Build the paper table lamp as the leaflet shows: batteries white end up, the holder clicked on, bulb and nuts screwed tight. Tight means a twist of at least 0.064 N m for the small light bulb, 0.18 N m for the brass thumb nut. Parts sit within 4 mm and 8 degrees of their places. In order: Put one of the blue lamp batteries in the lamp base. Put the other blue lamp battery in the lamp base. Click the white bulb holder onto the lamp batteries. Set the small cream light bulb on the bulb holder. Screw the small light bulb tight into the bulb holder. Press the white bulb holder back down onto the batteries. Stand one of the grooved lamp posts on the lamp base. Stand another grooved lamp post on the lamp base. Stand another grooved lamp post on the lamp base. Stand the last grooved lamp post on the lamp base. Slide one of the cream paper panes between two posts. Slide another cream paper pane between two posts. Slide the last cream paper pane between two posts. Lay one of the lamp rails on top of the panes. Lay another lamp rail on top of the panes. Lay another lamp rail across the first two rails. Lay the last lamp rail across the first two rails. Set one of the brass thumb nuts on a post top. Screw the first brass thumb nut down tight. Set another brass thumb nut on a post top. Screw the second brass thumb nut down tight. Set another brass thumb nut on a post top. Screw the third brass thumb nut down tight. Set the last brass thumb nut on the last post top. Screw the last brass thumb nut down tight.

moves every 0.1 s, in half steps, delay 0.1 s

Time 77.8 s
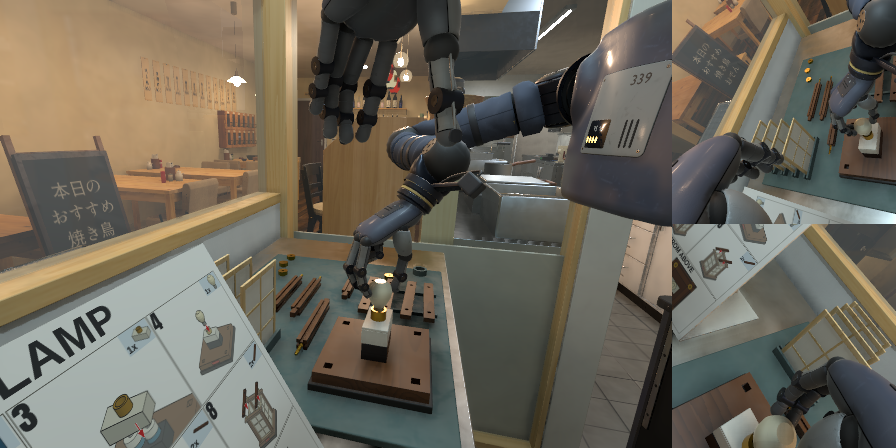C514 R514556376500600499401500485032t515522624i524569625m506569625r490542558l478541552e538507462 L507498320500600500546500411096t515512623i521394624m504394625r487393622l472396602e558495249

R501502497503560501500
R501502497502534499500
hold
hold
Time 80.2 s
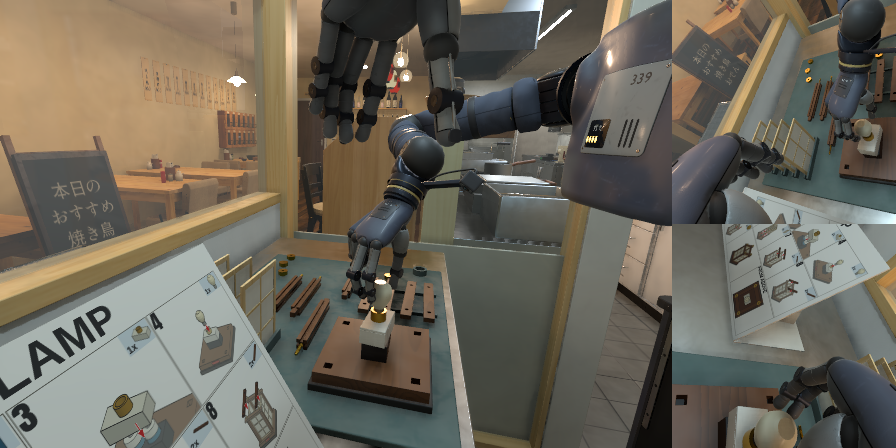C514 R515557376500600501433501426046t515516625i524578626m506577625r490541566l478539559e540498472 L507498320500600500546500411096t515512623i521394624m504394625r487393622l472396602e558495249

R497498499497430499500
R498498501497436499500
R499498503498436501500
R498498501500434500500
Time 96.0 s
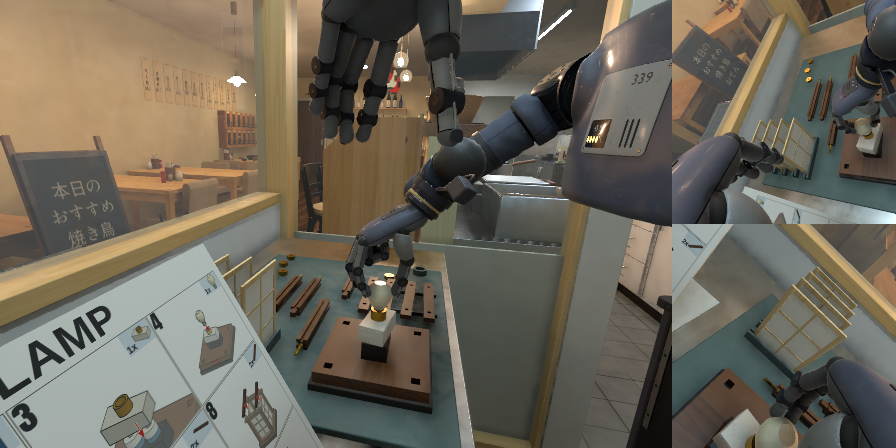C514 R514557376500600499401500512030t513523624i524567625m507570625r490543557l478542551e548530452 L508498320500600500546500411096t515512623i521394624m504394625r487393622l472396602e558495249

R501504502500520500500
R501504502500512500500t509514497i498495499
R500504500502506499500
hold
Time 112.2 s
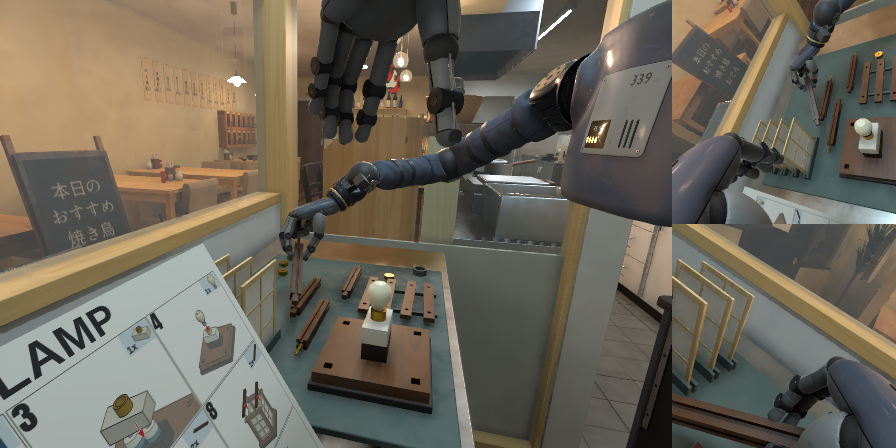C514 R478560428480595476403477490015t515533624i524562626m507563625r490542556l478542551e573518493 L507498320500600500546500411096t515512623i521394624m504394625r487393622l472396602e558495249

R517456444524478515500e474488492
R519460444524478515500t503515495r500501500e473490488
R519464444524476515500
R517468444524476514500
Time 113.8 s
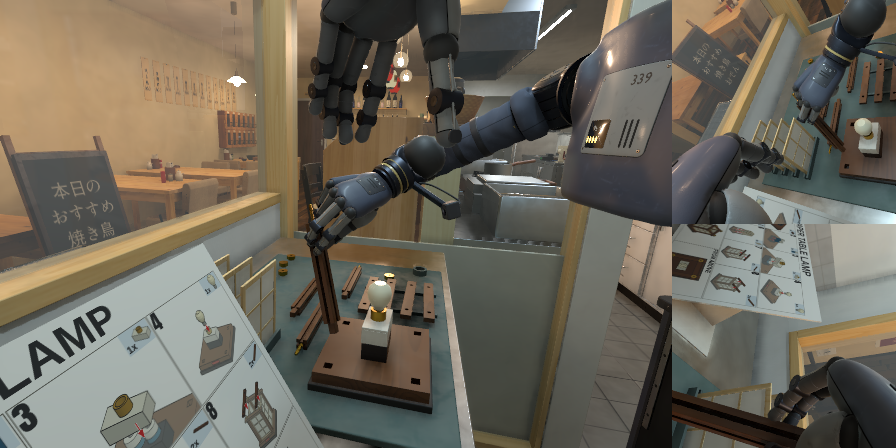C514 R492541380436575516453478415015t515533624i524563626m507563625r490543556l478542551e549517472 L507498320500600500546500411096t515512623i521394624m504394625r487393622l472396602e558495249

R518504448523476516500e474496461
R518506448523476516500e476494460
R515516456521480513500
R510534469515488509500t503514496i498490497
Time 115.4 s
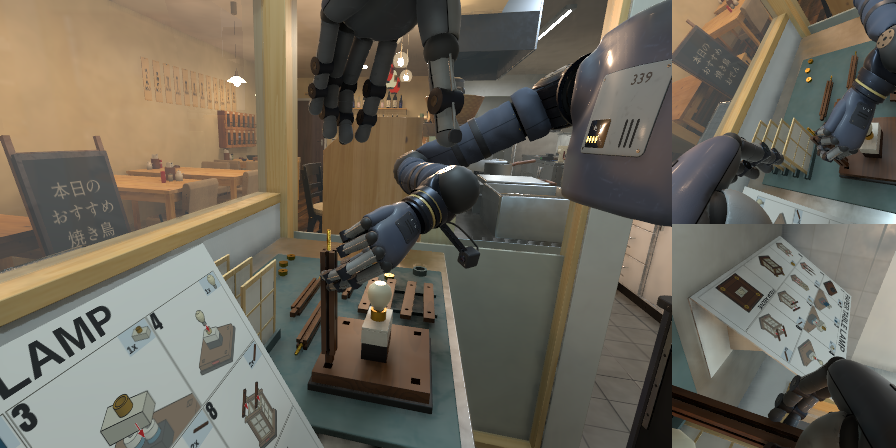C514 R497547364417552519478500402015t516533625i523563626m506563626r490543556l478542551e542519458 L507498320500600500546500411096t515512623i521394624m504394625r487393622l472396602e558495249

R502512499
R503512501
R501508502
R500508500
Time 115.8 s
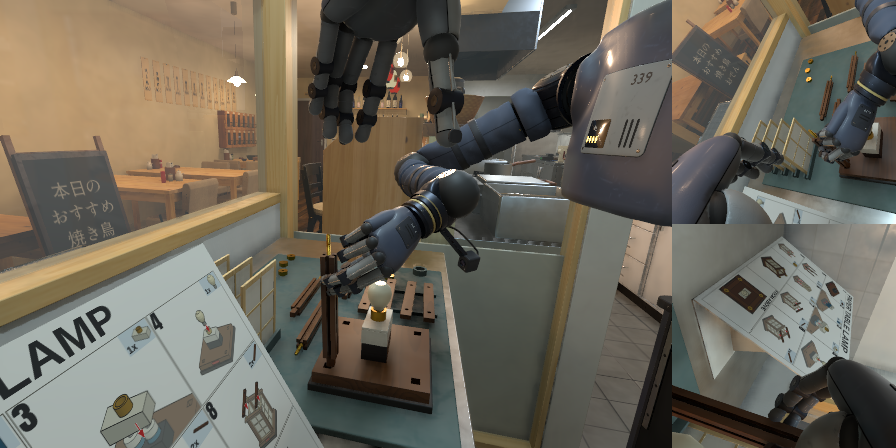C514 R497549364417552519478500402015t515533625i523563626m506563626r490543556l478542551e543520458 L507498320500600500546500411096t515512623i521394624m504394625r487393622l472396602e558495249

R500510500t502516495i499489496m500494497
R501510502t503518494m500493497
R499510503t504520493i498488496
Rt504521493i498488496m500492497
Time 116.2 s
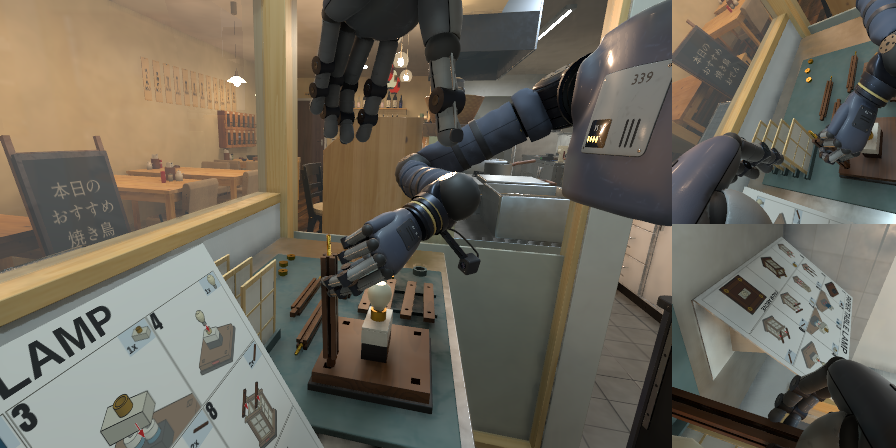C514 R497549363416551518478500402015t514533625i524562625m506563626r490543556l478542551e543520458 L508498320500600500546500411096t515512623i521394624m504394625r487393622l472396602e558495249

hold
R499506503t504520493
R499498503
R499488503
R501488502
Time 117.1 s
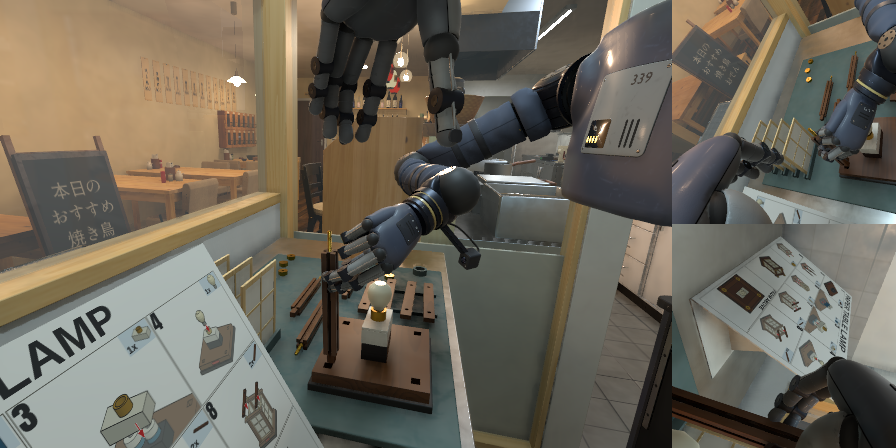C514 R497547364417552519478500402015t515532624i524562625m506563626r490543556l478542551e543519458 L507498320500600500546500411096t515512623i521394624m504394625r487393622l472396602e558495249

hold
R500498500498500505500
R499498498497500508500
hold
hold
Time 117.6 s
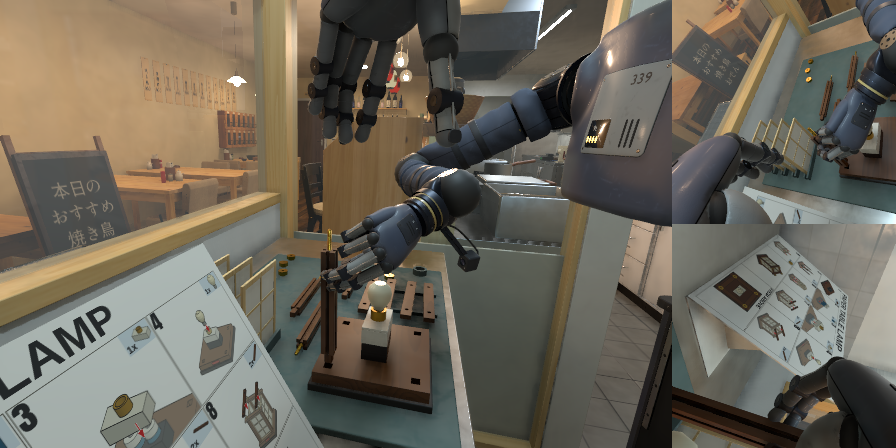C514 R497547364415550518478498402015t515532624i524562625m506563626r490543556l478542551e543520458 L507498320500600500546500411096t515512623i521394624m504394625r487393622l472396602e558495249

hold
R503506501499502503500e499500498
R504512500e502504499
R502510499
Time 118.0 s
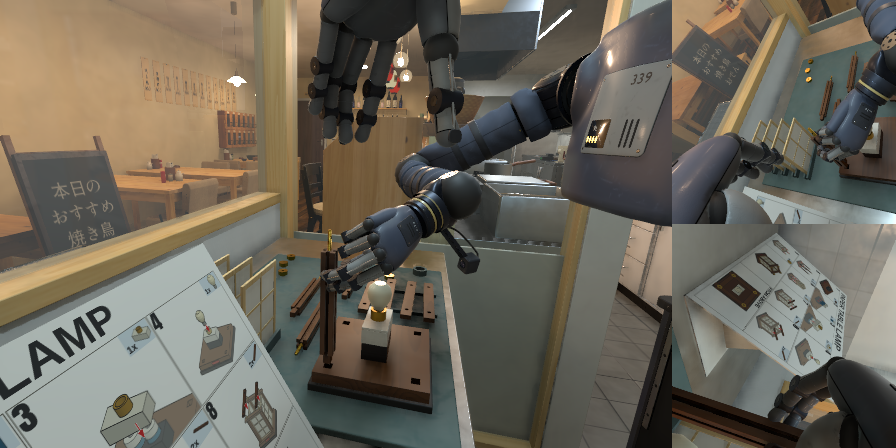C514 R497548364415549518478498403015t515532624i524562625m506563626r490543556l478542551e543520458 L507498320500600500546500411096t515512623i521394624m504394625r487393622l472396602e558495249

R500510500
R500508500
R500508500
hold
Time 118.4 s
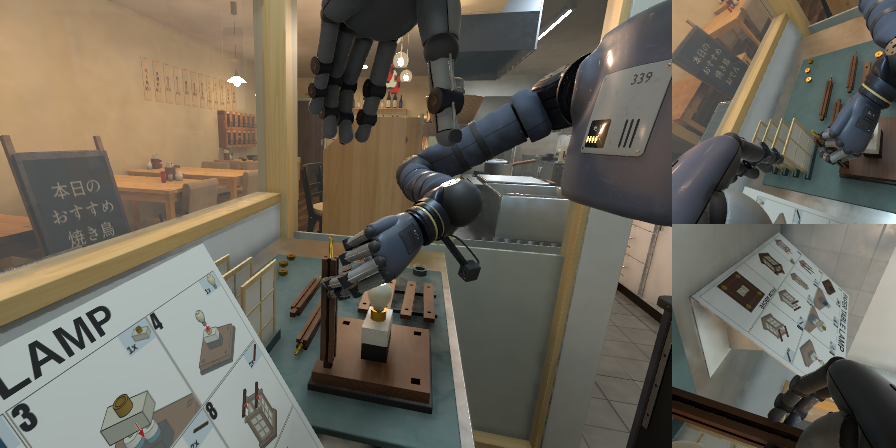C514 R497550364415548519477497403015t515532624i524562625m506563626r490543556l478542551e544522458 L507498320500600500546500411096t515512623i521394624m504394625r487393622l472396602e558495249

hold
hold
R501506502t501515496m500496498
R501512502
R500514500
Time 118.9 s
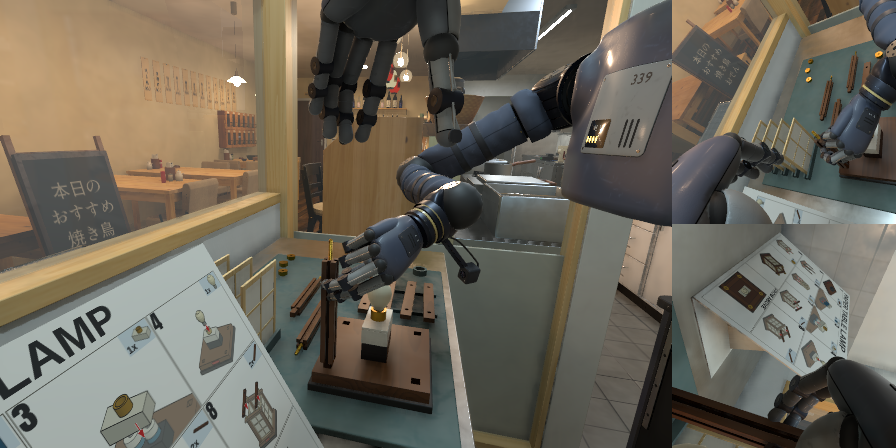C514 R497551364414548518477497403015t515532624i524562625m506563626r490543556l478542551e544522458 L507498320500600500546500411096t515512623i521394624m504394625r487393622l472396602e558495249

R500512500
hold
hold
hold
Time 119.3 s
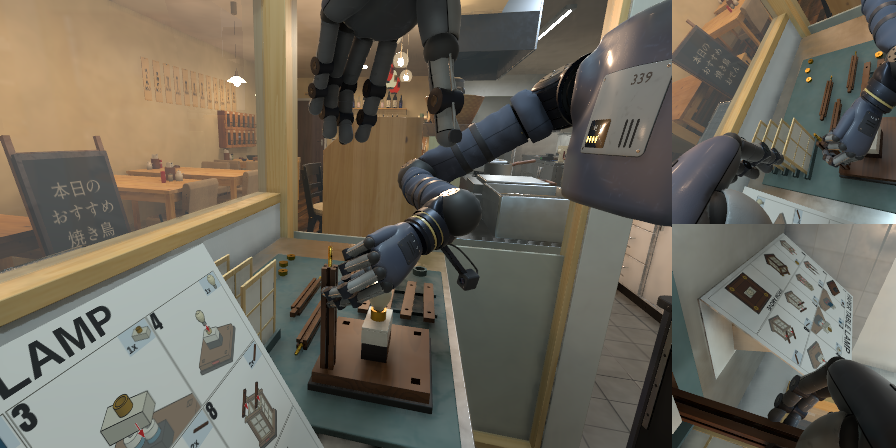C514 R497553364414548518477497403015t515532625i524562625m506563625r490543556l478542551e545523458 L507498320500600500546500411096t515512623i521394624m504394625r487393622l472396602e558495249

R500502500 Lr500502500
Li501500500m501500500r500520501l501508504
Li502500500r501551487l503537506
Li502500500m502500500r502562457l507561486
Lr502541448l506552460
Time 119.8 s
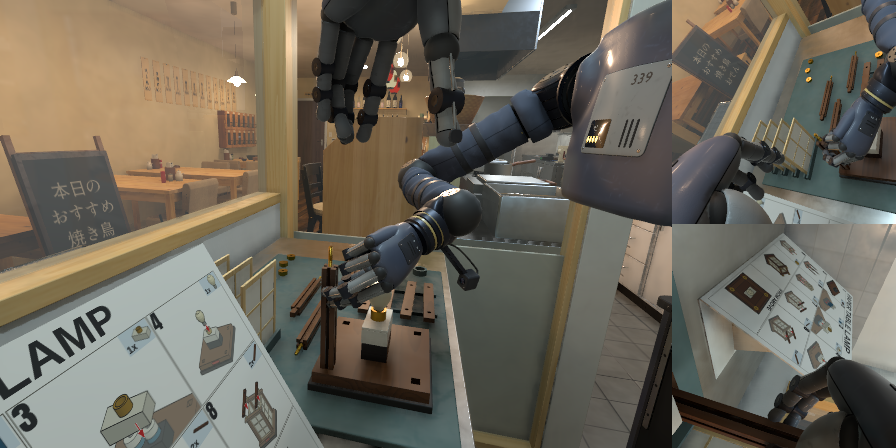C514 R497553364414548518477497403015t514532625i524562625m506563625r490543556l478542551e545523458 L507498320500600500546500411096t515512623i522395624m505394625r488433616l474422609e558495249

Ll504525456
Ll501504474
hold
Rt502511497i499493498m500497499 Lt500496501i500507501m500504500r500500497l500499495
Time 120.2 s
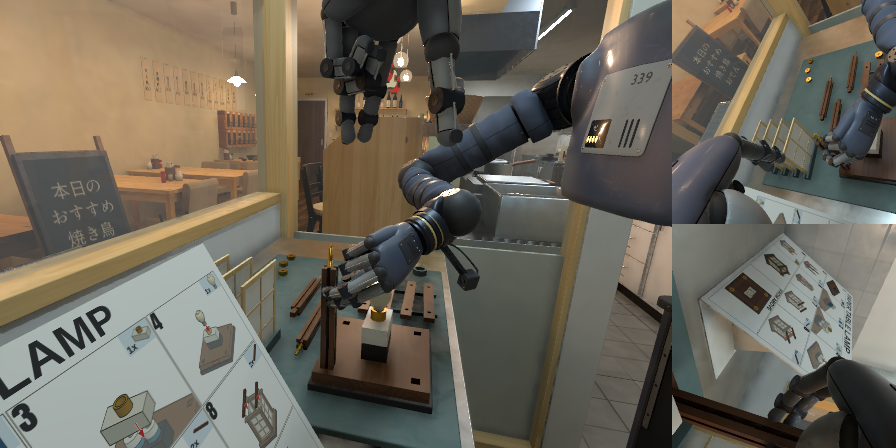C514 R497553364414548518477497403015t514532625i524562625m506563625r490543556l478542551e545523458 L507498320500600500546500411096t515512623i523394624m506394625r490460569l479462564e558495249

Rt501504499i499497499m500499500 Lt500488501i500515501m500512500
Rt500499500i500501500m500501500 Li501514501m500512500
Rt500498500i500502500m500502500 Lt500487500i501511500m500512500
Rt500497500i500503500m500504500 Lt500488500i500511500m500512500
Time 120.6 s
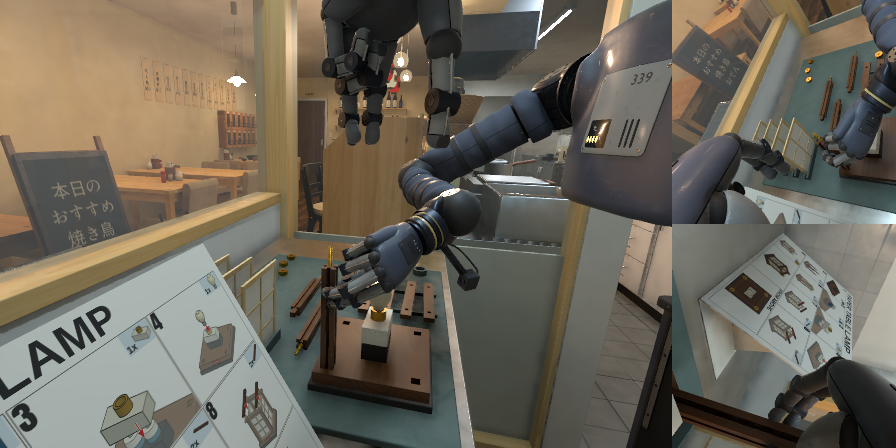C514 R497553364414548518477497403018t514531625i524563626m506564626r490543556l478542551e545523458 L507498320500600500546500411078t515501624i524409626m506406625r490460567l478461560e558495249

Rt500496500i500504500m500505500 Lt500487500i500511500m500512500
Rt501491500i500508500m500508500r500498503l500499504 Lt500487500i500511500m500512500
Rm500505500r500499503l500499503 Lt500489500i500510500m500512500
Rr500498506l501498505 Lt500491500i500506500m500507500
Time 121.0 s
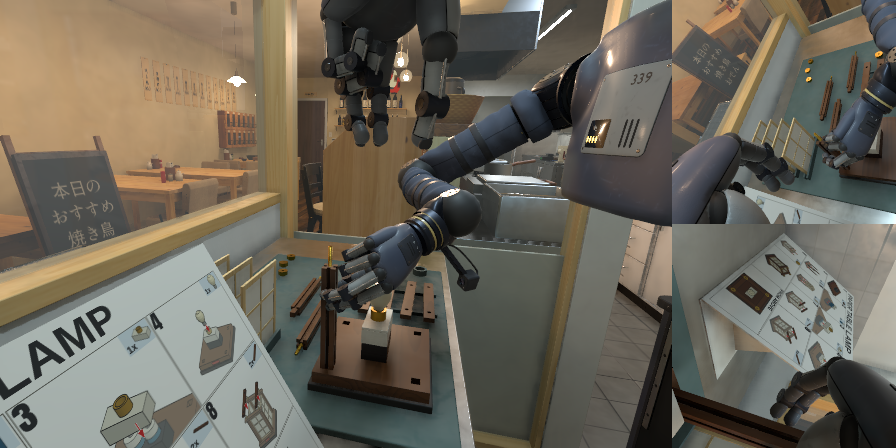C514 R497554364415548519477497403032t515524625i524570626m506571626r490542558l478541553e545523458 L507498320500600500546500411048t515485624i524423626m506421625r490460567l478461560e558495249

Rl500500503 Lt500498500i500504500m500505500
Rr500500502l500501503 Lt500498500m500503500
Rr500500502l500500502 Li500503500r500500499
Rr500500502 Lt500491499i499505499m500505499r500499498l501500498
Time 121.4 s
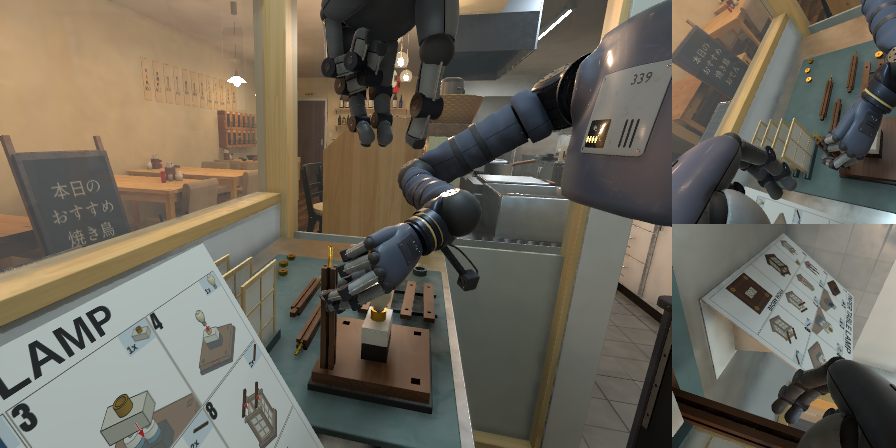C514 R497554364414548519477497403036t515521625i524572625m506572626r490541562l478541557e545523458 L507498320500600500546500411037t515480624i524429626m506428625r490460567l478461560e558495249

Lt500498500i500501500m500501500r500499500l501500500
Rt500501500r500500502l501500501 Li500498500m500499500
Lr500500501
R504496500
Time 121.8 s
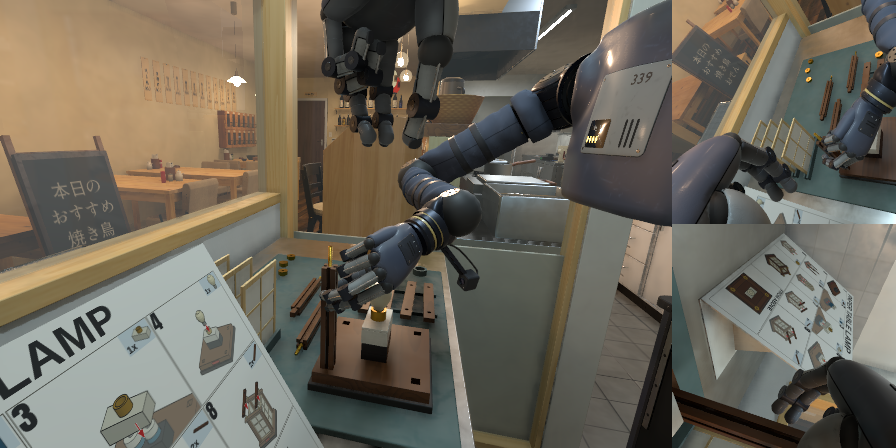C514 R497553364414548519477497403036t515521625i524572625m506572626r490541565l478540558e545523458 L507498320500600500546500411032t515477624i524430625m506429625r490459566l479460559e558495249

R523482497l500499501
R539464494
R546442495501502497500
R544422500501506493500e477476482
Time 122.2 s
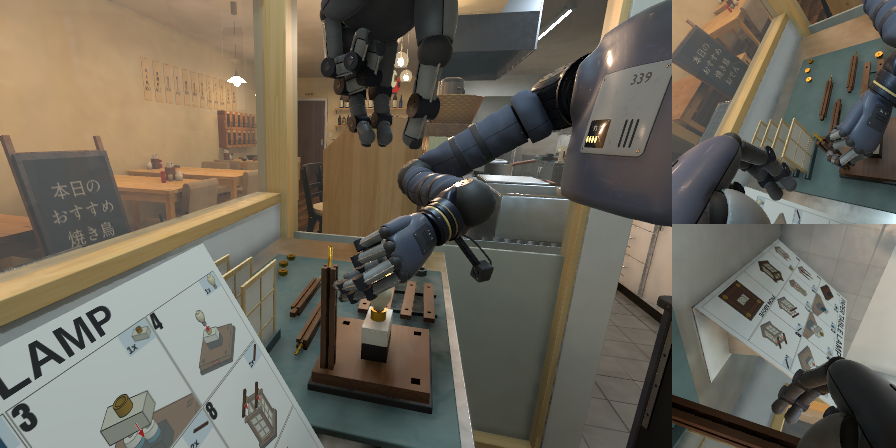C514 R503548363415549519477497403036t515522625i524572625m506572626r490541565l478539559e545523457 L507498320500600500546500411034t515477624i524429625m506428625r490460566l479460560e558495249

R532410508501508488500e467462480
R517402519502510486500
R512402536503510483500
R510410552502508479500 L498500505500498500500
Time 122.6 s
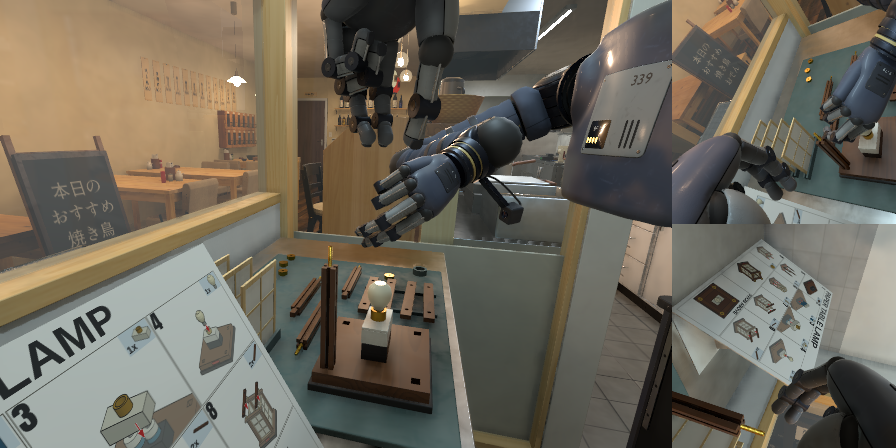C514 R509528366421556524472501404036t515522625i524572625m506572626r490541565l478539559e539516454 L507498320500600500546500411034t515477624i524429625m506428625r490460566l479460560e558495249

R507432574502502475500 L495510528499490494500
R500456594500498471500 L489520555501480487500
R497474606499496472500 L482528574501472482500
R497484611497494473500 L478534584500470480500
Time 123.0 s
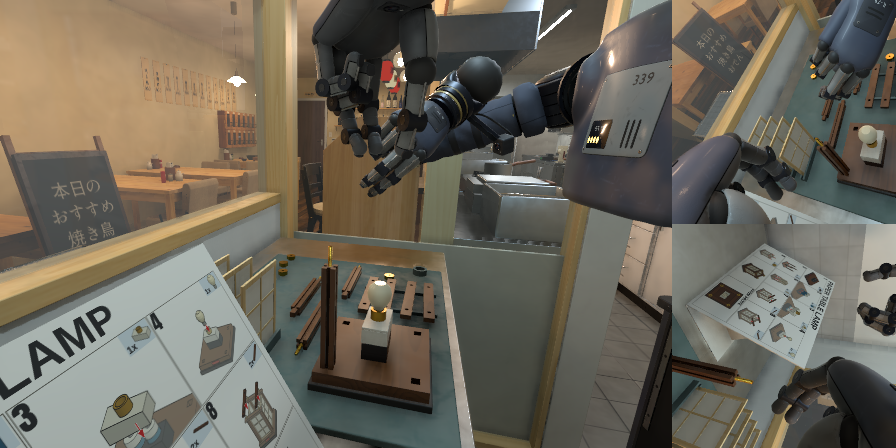C514 R511515383433570525472507404036t515522625i524572625m506572626r490541565l478539559e539507465 L506501328507600501555497416034t515477624i524429625m506428625r490460566l479460560e554496253

R498488608496494471500 L480540588499468483500
R497488606498494470500 L482546587497466484500
R497488606499492472500 L482554587496468486500
R497490606497492473500 L480560588495470489500
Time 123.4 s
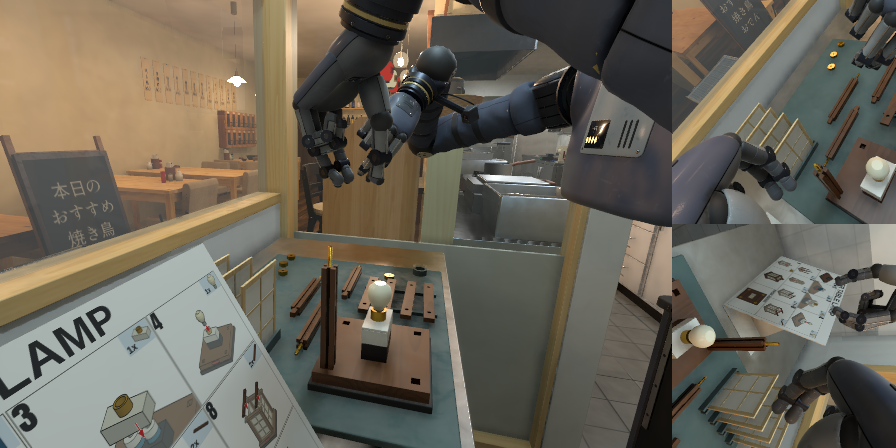C514 R511513407448583520479510403036t515522625i524572625m506572626r490541565l478539559e555501489 L502511347521598503573487432034t515477624i524429625m506428625r490460566l479460560e541500266

R499492606494494472500 L480564588494472492500
R501494605494494472500 L482566587492474497500
R501498605494494472500 L485570583492476501500
R503502606494494472500e556476528 L486572581493478503500
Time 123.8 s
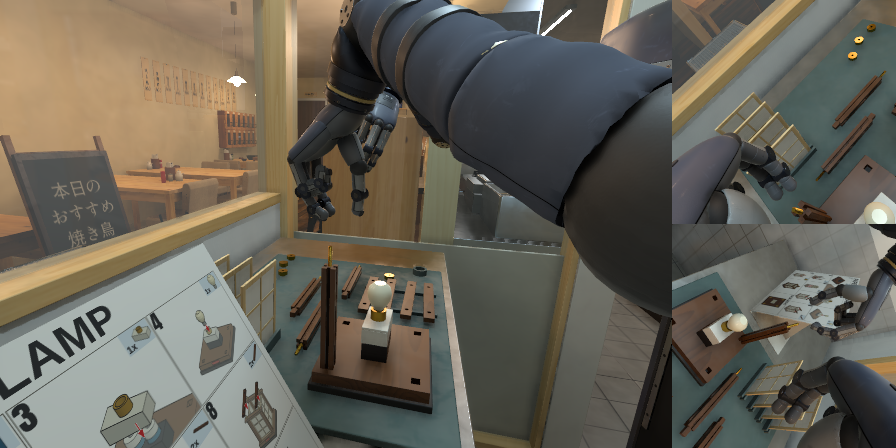C514 R511512430465593514487510401036t515522625i524572625m506572626r490541565l478539559e573494502 L498525367525597502584479450034t515477624i524429625m506428625r490460566l479460560e532505282

R503504606492494473500e547478521 L485574579494480505500
R505508605491494471500e534488513 L485574579494482507500
R507512604490496472500e526494508 L486578576496484511500
R505514601490496474500e516492506 L487582574495486513500
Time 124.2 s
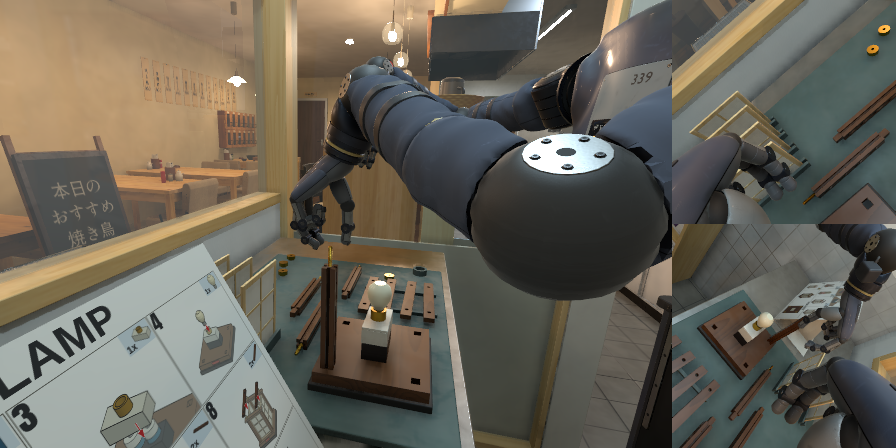C514 R513513454485599506493505400036t515522625i524572625m506572626r490541565l478539559e584490507 L494541385522598501591480464034t515477624i524429625m506428625r490460566l479460560e529510299

R506514583493498479500e505498502 L490584570496488515500
R505510561495498485500e500502500 L489584568499490518500
R503508531498498490500 L488584567501492517500
L490584561501492517500
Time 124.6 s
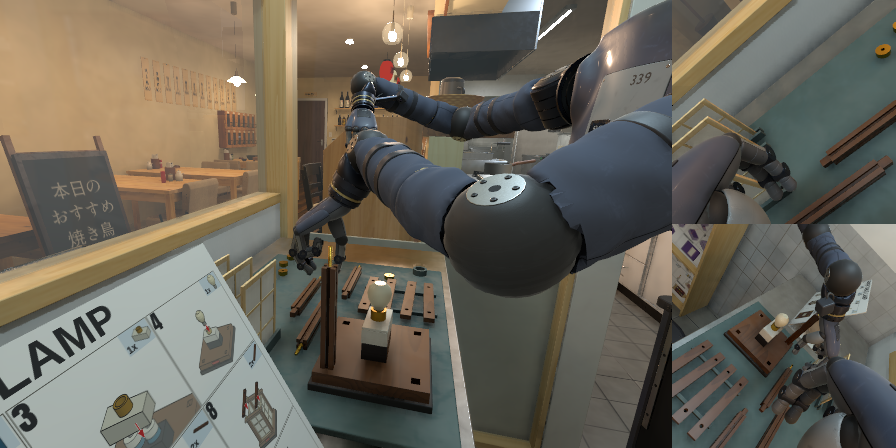C514 R515516470499600500495500400036t515522625i524572625m506572626r490541565l478539559e587489508 L491560401511599500596490473034t515477624i524429625m506428625r490460566l479460560e530518314

L492572552500494515500
L494554540499496513500
L496528521
L500510504
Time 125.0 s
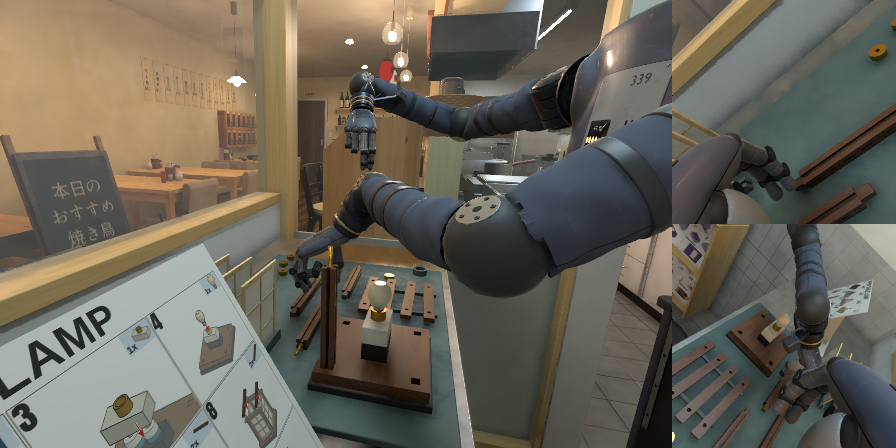C514 R515516470500600500495500400036t515522625i524572625m506572626r490541565l478539559e586490508 L489573412501600500597499476034t515477624i524429625m506428625r490460566l479460560e534524326

hold
hold
hold
hold
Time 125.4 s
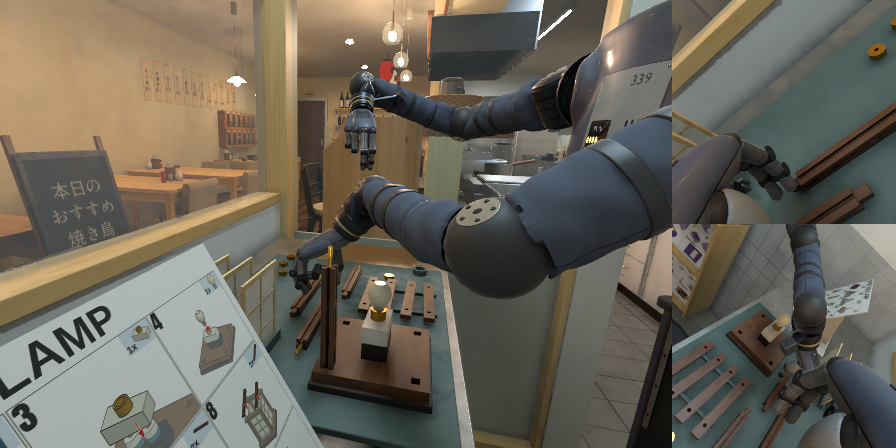C514 R515516470500600500495500400036t515522625i524572625m506572626r490541565l478539559e586490508 L489574411500600500597500477034t515477624i524429625m506428625r490460566l479460560e534524327

L499526498e504504498
L499552498501500502500e510512502
L501556497e513516505
L502548499e507508506
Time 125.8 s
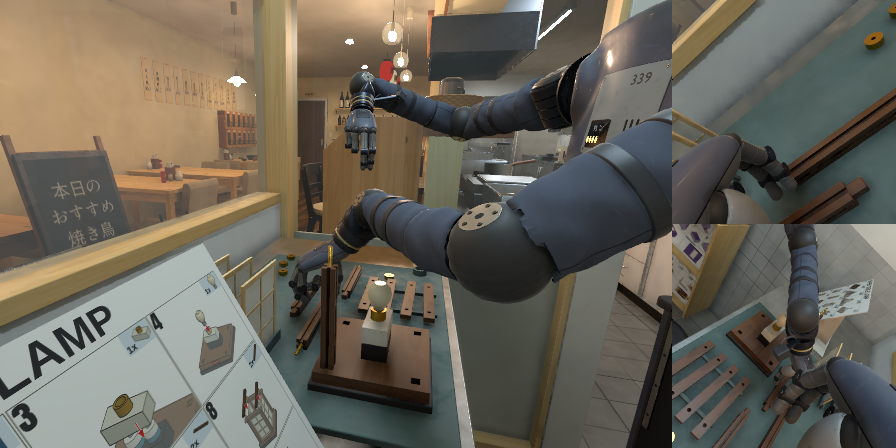C514 R515516470500600500495500400036t515522625i524572625m506572626r490541565l478539559e586490508 L489581411500600500597500477034t515477624i524429625m506428625r490460566l479460560e535525327

L500528500e500502504
L500508500
R500498500
hold
Lt500495500i500504500m500504500
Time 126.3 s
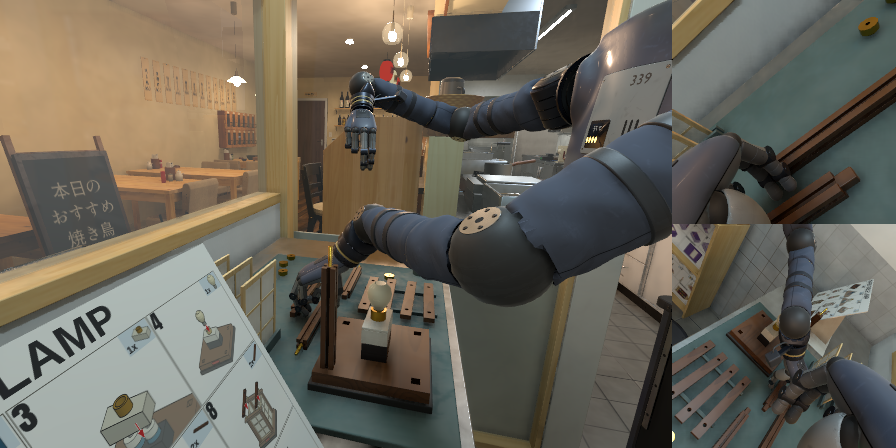C514 R515516470500600500495500400036t515522625i524572625m506572626r490541565l478539559e586490508 L489586411499600500597501477034t515477624i524429625m506428625r490460566l479460560e536527328

Li500505500m500505500
Lt500495500i500505500m500505500
Lt500496500i500505500m500505500
Lt500496500i500505500m500505500
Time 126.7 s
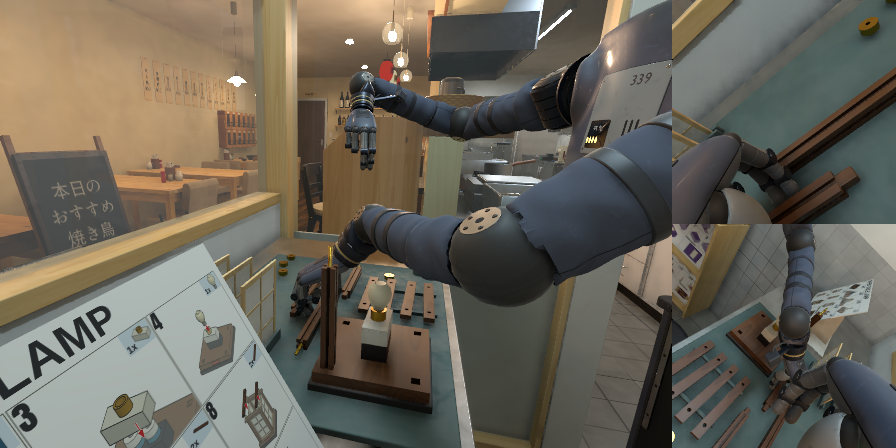C514 R515516470500600500495500400036t515522625i524572625m506572626r490541565l478539559e586490508 L489586411499600500597501477023t515472624i524434626m506434625r490460566l479460560e536527328

Lt500496500i500506500m500505500
Lt500496500i500506500m500505500
Lt500497499i500502499m500501499
Lt501489497i499505498m500504498r500500498l500500498
Lt502481494i498508497m500507497r500500497
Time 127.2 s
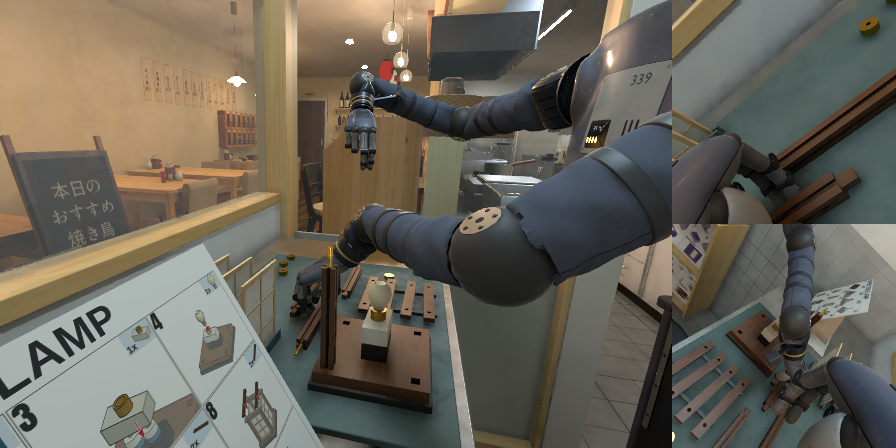C514 R515516470500600500495500400036t515522625i524572625m506572626r490541565l478539559e586490508 L489586411499600500597501477017t515471625i524439626m506438626r490460566l479460560e536527328

L500498500t502480493i498510497m500509497r500500497l500500497
L500484500t502480493i498511496m500510496r500500497
L500470500m499510496r500500497l501499498
L499462498r500500497l501499498
